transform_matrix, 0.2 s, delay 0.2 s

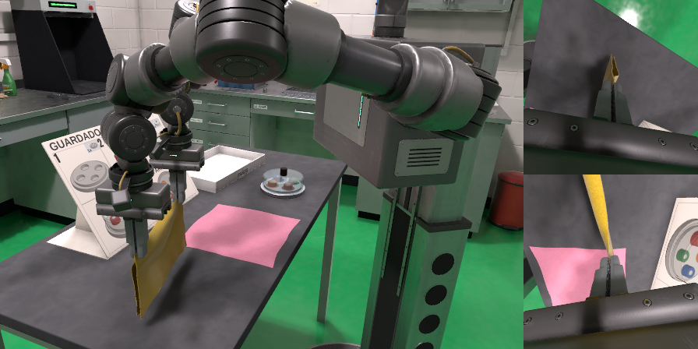R 494 -49 154, 0 0 -100, 94 -34 0, 2. L 574 165 154, 0 0 -100, 94 -35 0, 2. Base. Camera 519 800 532, -23 -90 -36, -97 24 3
right matrix: 0.339 0.941 0.003 0.494 0.941 -0.339 0.004 -0.049 0.005 0.001 -1.000 0.154; gripper: 0.002
left matrix: 0.348 0.937 0.001 0.574 0.937 -0.348 0.001 0.165 0.001 0.001 -1.000 0.154; gripper: 0.002
base: 0.000 0.000 0.000

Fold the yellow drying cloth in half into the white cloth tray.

right matrix: -0.100 0.995 -0.005 0.566 0.995 0.100 -0.001 -0.131 0.000 -0.005 -1.000 0.208; gripper: 0.001
left matrix: -0.094 0.996 0.005 0.545 0.996 0.094 0.003 0.096 0.003 0.005 -1.000 0.208; gripper: 0.000
